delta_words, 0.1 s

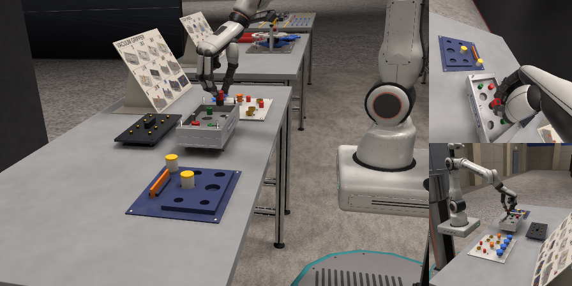R 4 315 1236, -1 100 0, -89 -1 -46, 12, tips 20 51 176, 34 87 178, 9 81 177, -14 60 80, -31 59 72. Base. Camera 468, -1 37 93, 100 4 0

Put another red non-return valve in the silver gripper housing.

R right 9 down 11 away 38 ccw 7 tipright 1 close 12t503516495i498487496m500496498r499501499l501499500 B500500500
